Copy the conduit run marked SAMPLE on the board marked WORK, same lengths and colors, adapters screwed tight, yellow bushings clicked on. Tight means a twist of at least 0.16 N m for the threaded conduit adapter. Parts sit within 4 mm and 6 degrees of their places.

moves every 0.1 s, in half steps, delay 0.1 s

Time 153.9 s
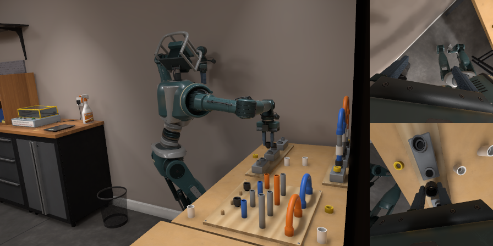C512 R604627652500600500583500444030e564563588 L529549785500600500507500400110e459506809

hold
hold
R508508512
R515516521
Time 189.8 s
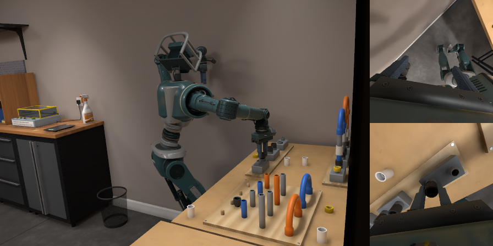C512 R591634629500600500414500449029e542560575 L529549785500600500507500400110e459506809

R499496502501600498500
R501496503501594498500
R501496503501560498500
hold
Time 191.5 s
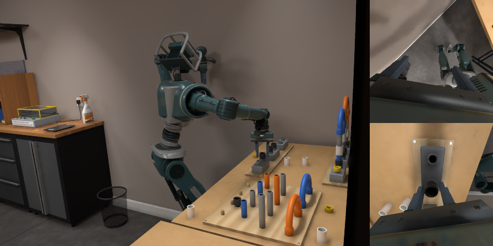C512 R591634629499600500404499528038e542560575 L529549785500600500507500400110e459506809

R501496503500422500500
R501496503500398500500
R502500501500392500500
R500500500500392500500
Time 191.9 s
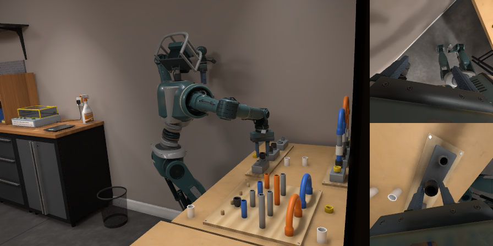C512 R591633630500600500402500481038e542560575 L529549786500600500507500400110e459506809

R498500499500392500500
R500500500500392500500
R500500500500392500500
R500500500500392500500
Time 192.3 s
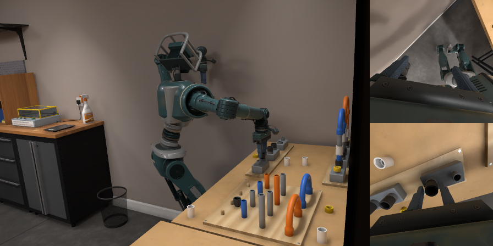C512 R591634629500600500444500417038e542560575 L529549786500600500507500400110e459506809

R500500500499392502500
R500500500500392500500
R500500500500390500500
R500500500500390500500
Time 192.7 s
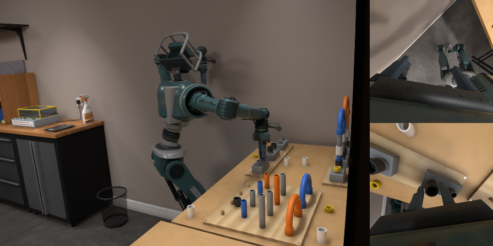C512 R591634630500600500519500402038e542560575 L529549786500600500507500400110e459506809

R500500500499392502500
R500500500499392502500
R500500500500392500500
R500500500500392500500
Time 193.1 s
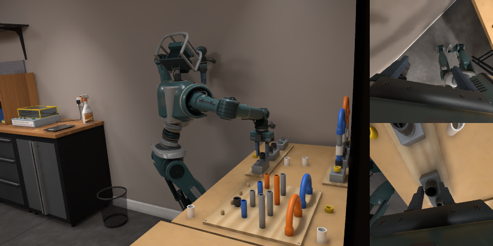C512 R591634630500600500583500444038e542560575 L529549786500600500507500400110e459506809

R500500500500392500500
R500500500499392502500
R500500500499392502500
R500500500501392503500
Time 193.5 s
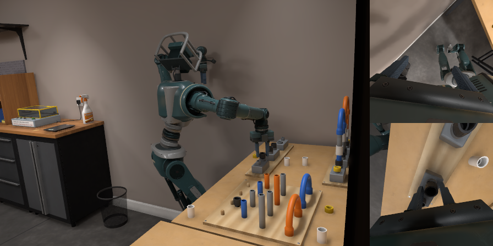C512 R591634630500600500598500519038e542560575 L529549785500600500507500400110e459506809

R500500500502390501500
R501500498500390500500
R500500500500392500500
R500500500499392502500
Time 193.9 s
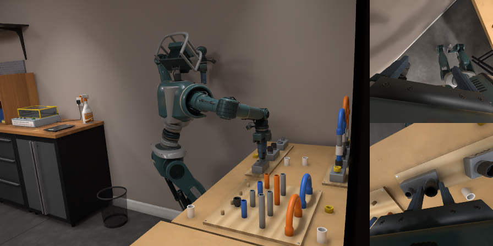C512 R591634629500600501555499584038e542559575 L529549785500600500507500400110e459506809

R500500500499392502500
R500500500500392500500
R500500500500394500500
R500500500500426500500
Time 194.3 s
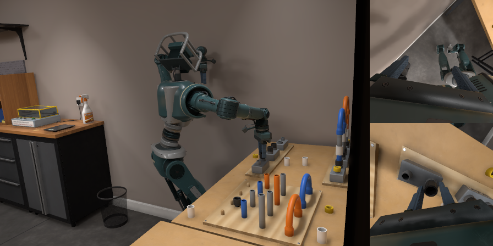C512 R591634630500600500480500598038e542559575 L529549786500600500507500400110e459506809

hold
R500500500500494500500
hold
hold
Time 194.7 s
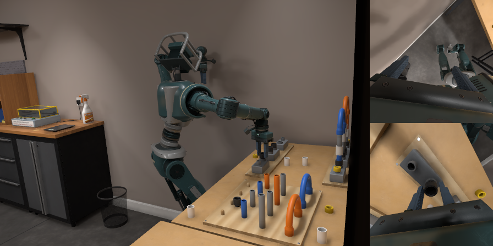C512 R591634630500600500449500586038e542559575 L529549786500600500507500400110e459506809

R500500500500500500461
hold
hold
hold
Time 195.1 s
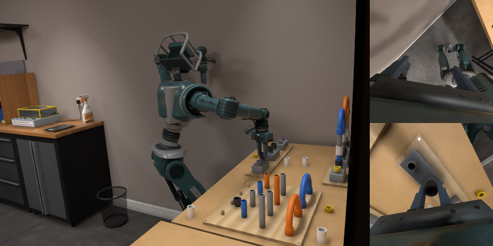C512 R591634629500600500449500586029e542559575 L529549785500600500507500400110e459506809

R500500500500504500500
R500500500500536500500
R500500500500578500500
R499500502500602500500
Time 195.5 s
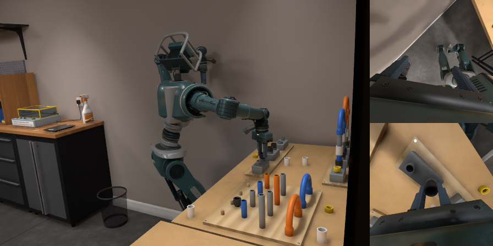C512 R591634629500600500465500594029e542559575 L529549785500600500507500400110e459506809

R499500502500608500500
R499500502501608498500
R499500502501608498500
R499500502501608498500
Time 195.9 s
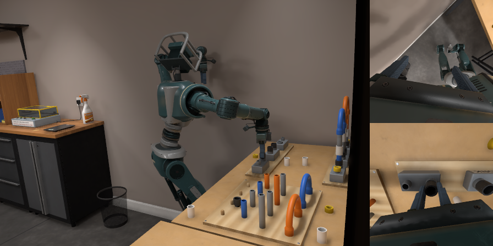C512 R591634629500600500541500591029e542559575 L529549785500600500507500400110e459506809

R499500502501608498500
R499500502501608498500
R499500502499610497500
R499500502499610497500
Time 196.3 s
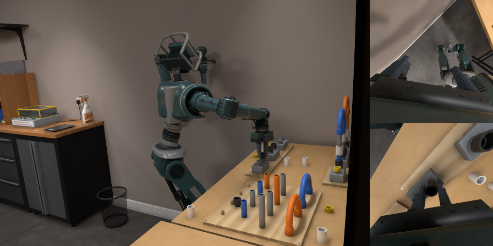C512 R591634629500600501593500536029e542559575 L529549785500600500507500400110e459506809

R501500503501608498500
R501500503501608498500
R501500503501608498500
R501500503501608498500
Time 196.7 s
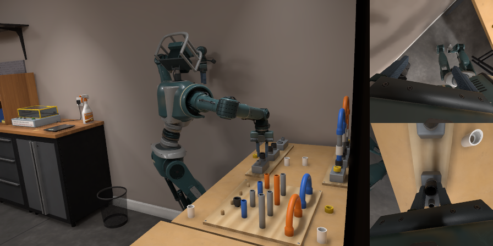C512 R591634629499600500591501459029e542559575 L529549785500600500507500400110e459506809

R501500503499608497500
R501500503499608497500
R501500503499608497500
R502500501499610497500
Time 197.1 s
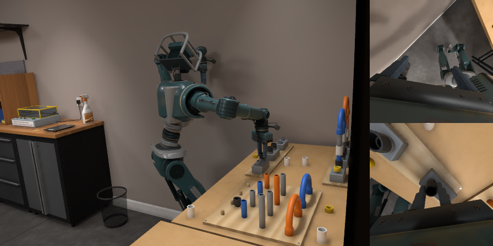C512 R591634629499600501535501406029e542559575 L529549785500600500507500400110e459506809

R502500501499610497500
R502500501498608499500
R502500501498608499500
R502500501498608499500
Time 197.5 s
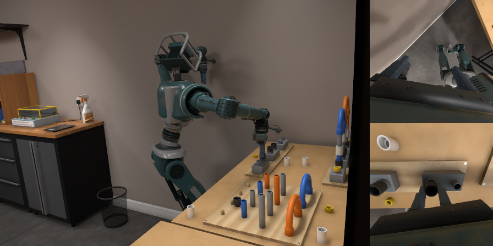C512 R591634629499600501458501409029e542559575 L529549785500600500507500400110e459506809

R502500501498608499500
R502500501498608499500
R502500501498610499500
R500500500498610499500
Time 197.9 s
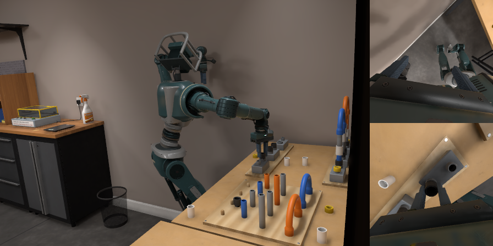C512 R591634629500600501406500465029e542559575 L529549785500600500507500400110e459506809

R500500500498606499500
R500500500498572499500
R500500500498532499500
hold
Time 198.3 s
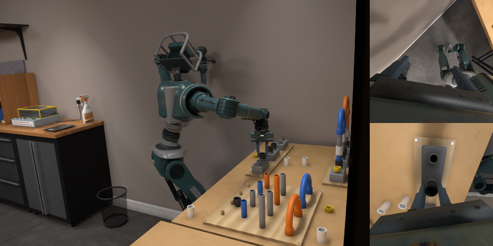C512 R591634629500600501403500526029e542559575 L529549785500600500507500400110e459506809

hold
R500500500497498501510
hold
R500500500498500499500
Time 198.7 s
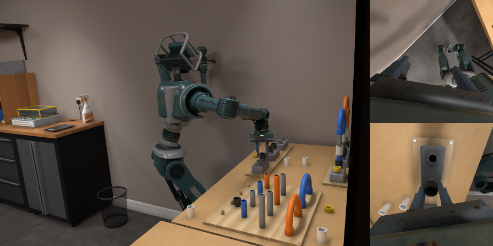C512 R591634630500600501404499527036e542559575 L529549785500600500507500400110e459506809

hold
R500500500500498500500
R500500500500464500500
R500500500500422500500
